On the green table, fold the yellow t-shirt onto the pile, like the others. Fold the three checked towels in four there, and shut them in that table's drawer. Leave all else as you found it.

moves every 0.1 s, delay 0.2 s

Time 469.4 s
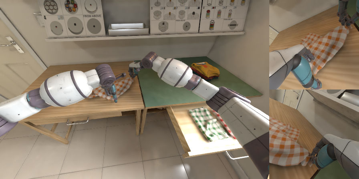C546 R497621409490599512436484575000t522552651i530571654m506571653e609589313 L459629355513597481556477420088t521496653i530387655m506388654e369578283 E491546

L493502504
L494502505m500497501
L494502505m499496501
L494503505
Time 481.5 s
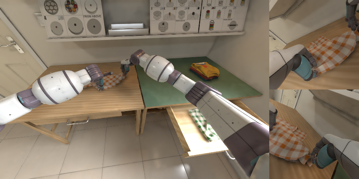C546 R478623426490599512436484575000t522552651i530571654m506571653e586588324 L430632384499600503555503416015t521460654i530425655m506423655e363576278 E491546

Lt500498500i500500501m500504500
L499504501t500495499i500504499m500501499
Lt501489497i500509498m500503499
L498504502t502483495i500512496m500504498
hold
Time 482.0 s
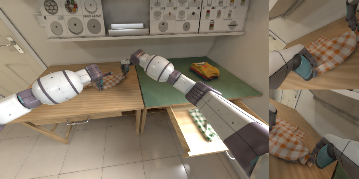C546 R478623426490599512436484575000t522552651i530571654m506571653e586588324 L430632384498600503555503416011t521458653i530427655m506426654e363576278 E491546

L498503501m500504499
L499503501
L499503501
Lt501489496i499508497m500502499
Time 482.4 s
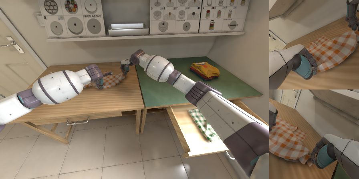C546 R478623426490599512436484575000t522552651i530571654m506571653e586588324 L429632384498600503555503416000t522451651i530432653m506430653e363576277 E491546

L499504500
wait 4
R499499499499500500500 L499501501
R497497497 L500497501
R497495496 L501493502
R498494495 L501489502501501501500
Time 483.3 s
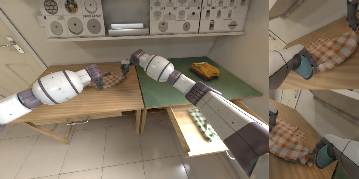C546 R478623425490599512436484575000t522552651i530571654m506571653e586588324 L429632384498600503555503416000t522450651i530431654m506431652e363576277 E491546

R500493494 L502488501
R501493494 L502488500501502501500
R501492494500501500500e506495501 L502487500502503501500
R502491494 L502486500502503501500
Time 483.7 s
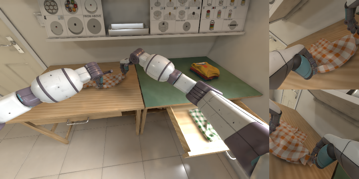C546 R478621423490599512436484575000t522552651i530571654m506571653e586588324 L430628385497600504554505416000t522450651i530431654m506432652e364575278 E491546

R503490493 L502485499502503501500
R505491493500501500500 L503485499502504501500e496491499
R506491495 L503486499502505502500
R506490495501501501500 L502488499502505502500
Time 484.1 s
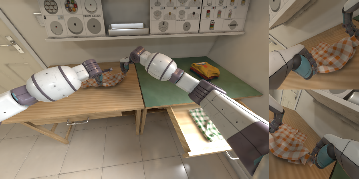C546 R479616420490599512437484576000t522552651i530571654m506571653e589586323 L431621385496600507549508413000t522450651i530431654m506432652e362572278 E491546

R505491495 L502489499503505501500
R506492496 L501489498503505500500
R507492497500501501500 L501490498502505501500
R506493497501501501500 L501492498502504501500
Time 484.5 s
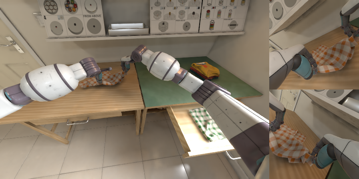C546 R481612418489598513438483577000t522552651i530571654m506571653e593586322 L432616385494599512542513410000t522450651i530431654m506432652e360570277 E491546

R503497498 L501496499
R501499499 L500499500
R500500500
hold
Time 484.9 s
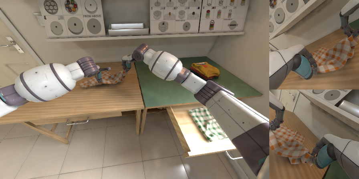C546 R483610417488598514439481577000t522552651i530571654m506571653e596585322 L432613384494599514538515409000t522450651i530431654m506432652e358569275 E491546

hold
hold
R503495498501501500500 L501495500501502500500
R505490495501501501500 L503490499502504501500
R507487494502501502500 L503488498503505501500
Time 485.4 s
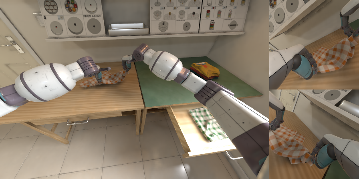C546 R483610417488598514439482577000t522552651i530571654m506571653e596585321 L432613384494599514538515409000t522450651i530431654m506432652e359569275 E491546

R507487494502501502500 L503488498503505501500e495494496
R506487494502501501500 L503488499503504501500e496492498
R506488494502501501500 L504488499503504501500
R507488494501502501500 L504488499503505501500
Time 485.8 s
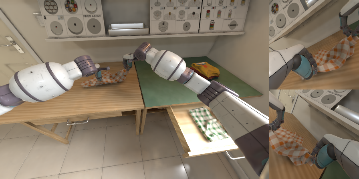C546 R486605415487598517441478578000t522552651i530571654m506571653e600585320 L433609384494598518532519407000t522450651i530431654m506432652e357567274 E491546

R507487493501501501500 L503487498503505500500
R507485493502501502500 L503486498503504500500
R508485492502501502500e513495496 L504486498503504501500
R508486492502501501500 L505485498503505501500
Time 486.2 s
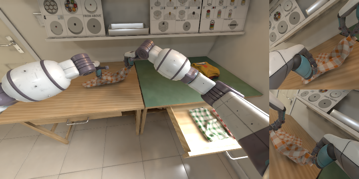C546 R488599412485597520443475578000t522552651i530571654m506571653e604584318 L435603384494597523525524406000t522450651i530431654m506432652e355564272 E491546

R508485492502502501500 L505485498503505500500
R508484492502502502500 L505484498503505500500
R508484491503501502500 L505484497503505501500e495491496
R509484491503501502500 L505484497504504501500
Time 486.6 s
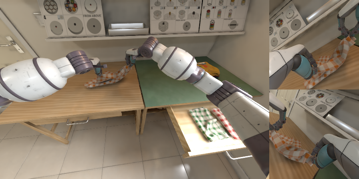C546 R492592408484596524445471578000t522552651i530571654m506571653e609582316 L437596383495596528519529406000t522450651i530431654m506432652e354563271 E491546

R510482490502502502500 L506483497504504500500
R510482489502502502500 L507483496504505500500
R510482490503502502500 L506482496504505500500
R510482489503502502500 L507482495504505500500
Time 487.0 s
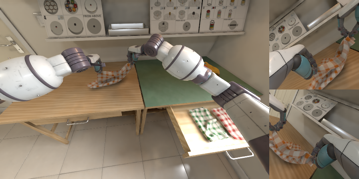C546 R495585405481594528448466578000t522552651i530571654m506571653e614582314 L439589382496594534512534407000t522450651i530431654m506432652e352560269 E491546

R511481488503502502500 L508481495504505500500
R512481488504502502500e515493493 L508480495504504500500e497492498
R511480488504502502500 L509480494504504500500
R512480488503502502500 L509480494504505500500
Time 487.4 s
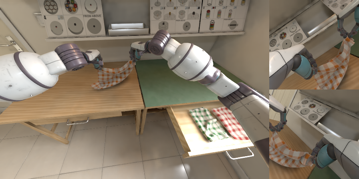C546 R500577400479592533451461578000t522552651i530571654m506571653e619581311 L442581380498592539505540408000t522450651i530431654m506432652e351558268 E491546

R511480487503502502500 L509480494504505500500
R511480487503502502500 L509480494504504500500
R511481488503502502500 L509481494503503500500
R507489493 L506488496502502500500
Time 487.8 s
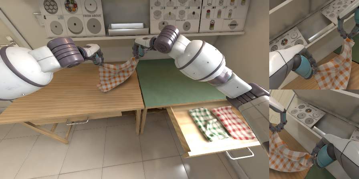C546 R505568395477589539455455577000t522552651i530571654m506571653e625578307 L446572378501589545498545411000t522450651i530431654m506432652e350555267 E491546

R502496498
hold
hold
hold
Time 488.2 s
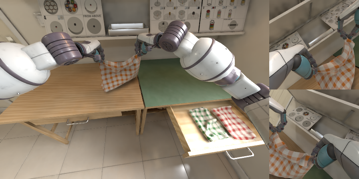C546 R508563391476588542457452577000t522552651i530571654m506571653e628577306 L449566376502588548496548412000t522450651i530431654m506432652e349554267 E491546

hold
hold
L500499499
R500500500
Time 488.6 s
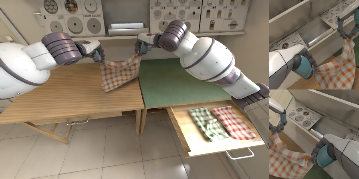C546 R508563392477588542457452577000t522552651i530571654m506571653e628577306 L449567376502588548496548412000t522450651i530431654m506432652e350554267 E491546

L500500500
hold
hold
hold
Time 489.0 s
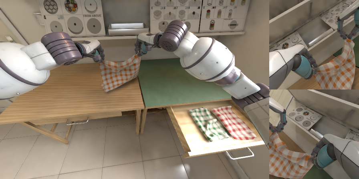C546 R508563391477588542457452577000t522552651i530571654m506571653e628577306 L449567376502588548496548412000t522450651i530431654m506432652e350554267 E491546

hold
hold
R506491494502500500500 L504491497501501499500e498494499
R511483489504501501500 L508483494503502499500
R513479486504502502500 L510478492504503500500
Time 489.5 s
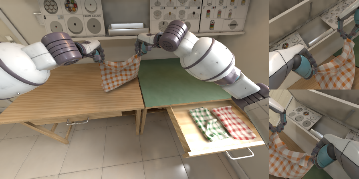C546 R508563391477588542457452577000t522552651i530571654m506571653e628577306 L449567376502588548496548412000t522450651i530431654m506432652e350554267 E491546

R512480487503502502500 L511479492504503500500
R511480488503501502500 L510480493503503499500
R510481489503501501500e512489493 L509481493503503499500
R510481488503501501500 L509481492503503500500
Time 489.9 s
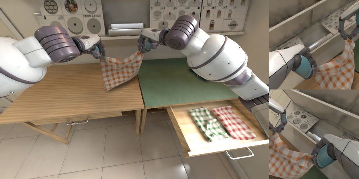C546 R513555387475585547460447575000t522552651i530571654m506571653e633574303 L453558374505585552493553415000t522450651i530431654m506432652e349552267 E491546

R511480488502501501500 L509481491503503500500e500491501
R511481488502501501500 L510481491503502500500e500491502
R511482489502501501500 L510481492503501500500
R511483490502501501500 L510483493503501499500
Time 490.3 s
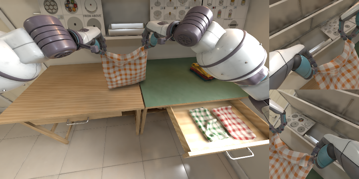C546 R517546382475582551462443573000t522552651i530571654m506571653e638570299 L457550370508583556490556418000t522450651i530431654m506432652e349549268 E491546

R510484491502500501500 L509483493502502499500
R509484490502500501500 L509484493502501500500
R509484490502500501500 L509484492502501500500
R510485491502500501500 L509485492502501500500
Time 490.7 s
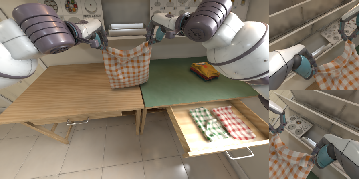C546 R522539377474580554464440572000t522552651i530571654m506571653e642567296 L461542367510580559488560421000t522450651i530431654m506432652e350547269 E491546

R510485492502500501500 L509485493502500499500e502491505
R509486492 L509486493502500499500
R509487492501500501500 L508486493502501500500
R509487493502500501500 L508487494
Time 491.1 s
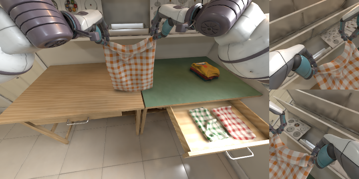C546 R526532373473578556465437570000t522552651i530571654m506571653e646564293 L465536364510578561488562423000t522450651i530431654m506432652e352544272 E491546

R508488493 L508487494502500500500
R508488493501500501500 L508488494
R508488493502500501500e508491491 L508489494501500500500
R507489493e509491491 L508489494501500500500
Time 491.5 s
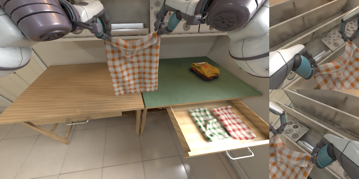C546 R529527370472577558466436569000t522552651i530571654m506571653e649561289 L469530361511577563487564424000t522450651i530431654m506432652e354541274 E491546

R507489494501500500500 L507488493502500500500
R507489494501500501500 L507488493
R507490494 L506490495501500499500
L504494497
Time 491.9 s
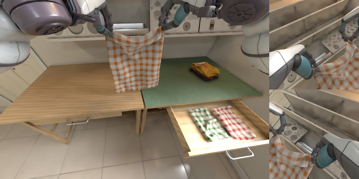C546 R533521367471575560467434567000t522552651i530571654m506571653e652558286 L472524358511575565488566426000t522450651i530431654m506432652e356539277 E491546

R502498499 L502498499
hold
hold
hold
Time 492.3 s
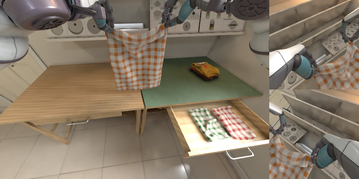C546 R535518365470574560467433567000t522552651i530571654m506571653e654556284 L474521357512574566488567427000t522450651i530431654m506432652e357537279 E491546

hold
hold
hold
hold
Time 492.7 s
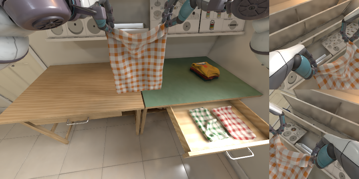C546 R535518365470574560467433567000t522552651i530571654m506571653e654556284 L474522357512574566488567427000t522450651i530431654m506432652e357537279 E491546

hold
hold
hold
hold
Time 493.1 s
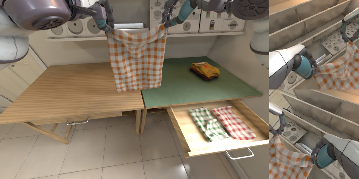C546 R535518365470574560467433567000t522552651i530571654m506571653e654556284 L474522357512574566488567427000t522450651i530431654m506432652e357537279 E491546

hold
hold
hold
hold
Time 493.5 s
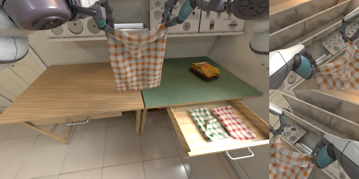C546 R535518365470574560467433567000t522552651i530571654m506571653e654556284 L474522357512574566488567427000t522450651i530431654m506432652e357537279 E491546

hold
hold
hold
hold
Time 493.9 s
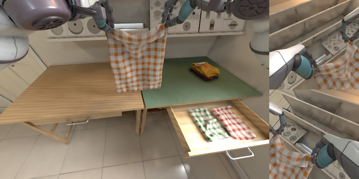C546 R535518365470574560467433567000t522552651i530571654m506571653e654556284 L474522357512574566488567427000t522450651i530431654m506432652e357537279 E491546

hold
hold
hold
hold
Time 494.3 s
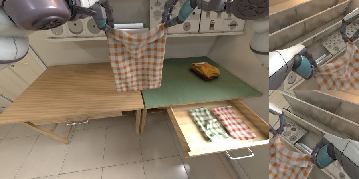C546 R535518365470574560467433567000t522552651i530571654m506571653e654556284 L474522357512574566488567427000t522450651i530431654m506432652e357537279 E491546

hold
hold
hold
hold
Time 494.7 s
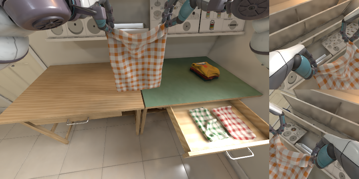C546 R535518365470574560467433567000t522552651i530571654m506571653e654556284 L474522357512574566488567427000t522450651i530431654m506432652e357537279 E491546

hold
hold
hold
hold
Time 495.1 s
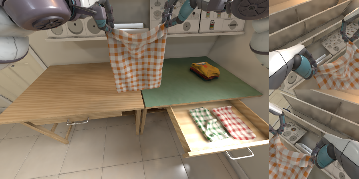C546 R535518365470574560467433567000t522552651i530571654m506571653e654556284 L474522357512574566488567427000t522450651i530431654m506432652e357537279 E491546

hold
B499499500
B498496500
R500500500501500500500 B495491500
B492486500
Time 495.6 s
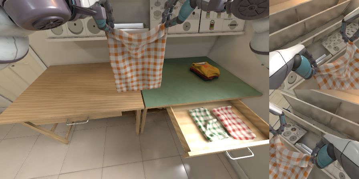C546 R535518365470574560467433567000t522552651i530571654m506571653e654556284 L474522357512574566488567427000t522450651i530431654m506432652e357537279 E491546

B488481500
B486476500
B484472500
B482469500
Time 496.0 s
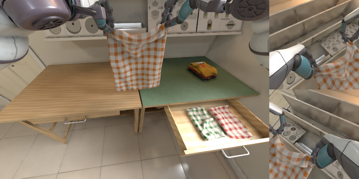C546 R535518365471574560467433566000t522552651i530571654m506571653e654556284 L474522357512574566488567426000t522450651i530431654m506432652e357537278 E491546

B480467500
B479465500
B479464500
B479463501
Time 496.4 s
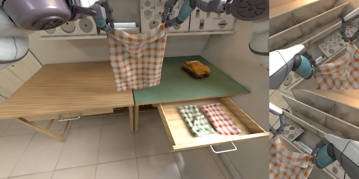C546 R535518365471574560467433566000t522552651i530571654m506571653e654556284 L474522357512574566488567426000t522450651i530431654m506432652e357537279 E491546

B478463501
B479464500
B480466500
B481468500
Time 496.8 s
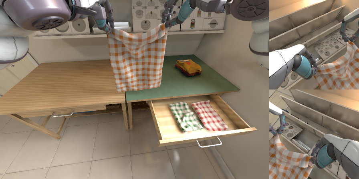C546 R535518365471574561467433566000t522552651i530571654m506571653e654556284 L474522357512574566488567427000t522450651i530431654m506432652e357537279 E491546

B482471500
B485475500
B488479500
B490483500
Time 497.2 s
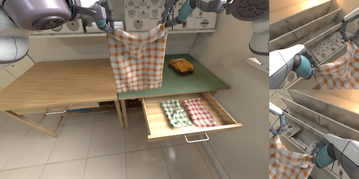C546 R535518365470574561467433566000t522552651i530571654m506571653e654556284 L474522357512574566488567427000t522450651i530431654m506432652e357537279 E491546

B493487500
B496493500
hold
hold
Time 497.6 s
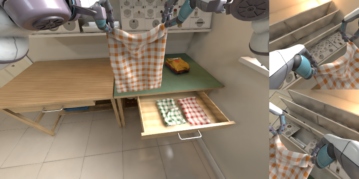C546 R535518365470574561467433566000t522552651i530571654m506571653e654556284 L474522357512574566488567427000t522450651i530431654m506432652e357537279 E491546

hold
hold
hold
hold
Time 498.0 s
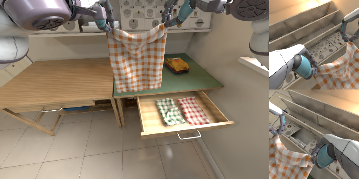C546 R535518365471574560467433566000t522552651i530571654m506571653e654556284 L474522357512574566488567427000t522450651i530431654m506432652e357537279 E491546

hold
hold
hold
hold
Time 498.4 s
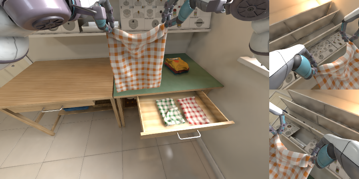C546 R535518365470574561467433566000t522552651i530571654m506571653e654556284 L474522357512574566488567427000t522450651i530431654m506432652e357537279 E491546

hold
hold
hold
hold
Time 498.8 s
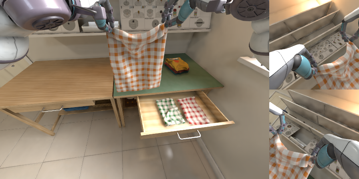C546 R535518365471574561467433566000t522552651i530571654m506571653e654556284 L474522357512574566488567427000t522450651i530431654m506432652e357537279 E491546

hold
hold
hold
hold
